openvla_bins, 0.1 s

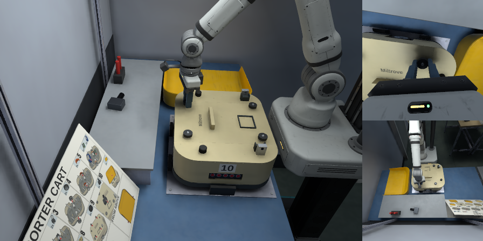R 23 -68 1060, -6 77 63, -22 -63 75, 27. Base. Camera 769, 6 -77 -63

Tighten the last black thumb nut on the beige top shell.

128 128 128 131 93 99 97 128 128 128
